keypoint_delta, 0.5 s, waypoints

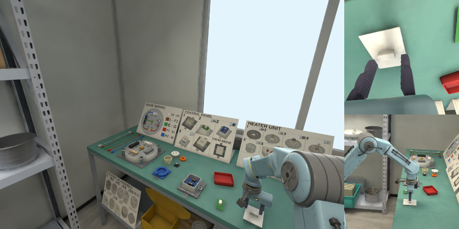R 324 579 514, 0 100 1, -83 0 56, 44. Base. Camera 1474, 0 31 95, 100 0 0

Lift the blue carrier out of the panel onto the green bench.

R330474597491500505508500494 B500500500
